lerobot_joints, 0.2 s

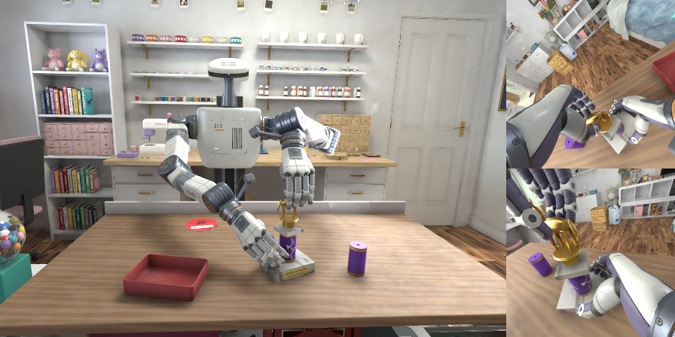R joints 64 -3 -56 40 -109 33 -148, 739 144 58, -5 74 -67, 99 11 4, 74, tips 15 2 125, 21 91 126, 4 92 125, -13 92 122, -28 94 107. L joints 86 25 -71 65 56 -75 38, 745 166 194, 1 0 -100, -100 -1 -1, 25, tips 15 -25 124, 21 -70 125, 5 -61 126, -12 -63 121, -28 -90 109. Torso joints 607. Base. Camera 1500 23 439, -98 6 -21, 6 100 2
{"right_j1.pos": 63.7, "right_j2.pos": -2.7, "right_j3.pos": -56.4, "right_j4.pos": 40.1, "right_j5.pos": -108.7, "right_j6.pos": 33.5, "right_j7.pos": -148.1, "right_grip.pos": 77, "right_thumb_x.pos": 15.0, "right_thumb_y.pos": 2.2, "right_thumb_z.pos": 124.6, "right_index_x.pos": 21.0, "right_index_y.pos": 91.1, "right_index_z.pos": 125.7, "right_middle_x.pos": 4.1, "right_middle_y.pos": 91.7, "right_middle_z.pos": 125.4, "right_ring_x.pos": -12.5, "right_ring_y.pos": 91.9, "right_ring_z.pos": 121.5, "right_little_x.pos": -28.1, "right_little_y.pos": 93.6, "right_little_z.pos": 107.5, "left_j1.pos": 85.9, "left_j2.pos": 25.5, "left_j3.pos": -70.6, "left_j4.pos": 65.2, "left_j5.pos": 56.1, "left_j6.pos": -74.9, "left_j7.pos": 38.5, "left_grip.pos": 26, "left_thumb_x.pos": 15.2, "left_thumb_y.pos": -25.3, "left_thumb_z.pos": 124.5, "left_index_x.pos": 21.1, "left_index_y.pos": -69.8, "left_index_z.pos": 125.2, "left_middle_x.pos": 4.5, "left_middle_y.pos": -61.4, "left_middle_z.pos": 125.6, "left_ring_x.pos": -12.4, "left_ring_y.pos": -63.2, "left_ring_z.pos": 121.5, "left_little_x.pos": -27.8, "left_little_y.pos": -90.3, "left_little_z.pos": 108.9, "t1.pos": 606.7, "forward.pos": 0.0, "left.pos": 0.0, "turn_left.pos": 0.0}

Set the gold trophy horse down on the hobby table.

{"right_j1.pos": 63.8, "right_j2.pos": -4.1, "right_j3.pos": -55.6, "right_j4.pos": 36.5, "right_j5.pos": -106.4, "right_j6.pos": 34.4, "right_j7.pos": -151.1, "right_grip.pos": 77, "right_thumb_x.pos": 15.1, "right_thumb_y.pos": 1.9, "right_thumb_z.pos": 124.6, "right_index_x.pos": 21.0, "right_index_y.pos": 91.2, "right_index_z.pos": 125.7, "right_middle_x.pos": 4.0, "right_middle_y.pos": 90.9, "right_middle_z.pos": 125.4, "right_ring_x.pos": -18.7, "right_ring_y.pos": 96.6, "right_ring_z.pos": 121.6, "right_little_x.pos": -28.0, "right_little_y.pos": 93.5, "right_little_z.pos": 107.5, "left_j1.pos": 85.9, "left_j2.pos": 25.0, "left_j3.pos": -70.6, "left_j4.pos": 64.1, "left_j5.pos": 56.2, "left_j6.pos": -74.6, "left_j7.pos": 37.9, "left_grip.pos": 19, "left_thumb_x.pos": 15.2, "left_thumb_y.pos": -29.3, "left_thumb_z.pos": 124.5, "left_index_x.pos": 21.1, "left_index_y.pos": -65.8, "left_index_z.pos": 125.2, "left_middle_x.pos": 3.5, "left_middle_y.pos": -56.4, "left_middle_z.pos": 125.6, "left_ring_x.pos": -12.4, "left_ring_y.pos": -58.2, "left_ring_z.pos": 121.5, "left_little_x.pos": -27.7, "left_little_y.pos": -90.4, "left_little_z.pos": 109.0, "t1.pos": 606.2, "forward.pos": 0.0, "left.pos": 0.0, "turn_left.pos": 0.0}
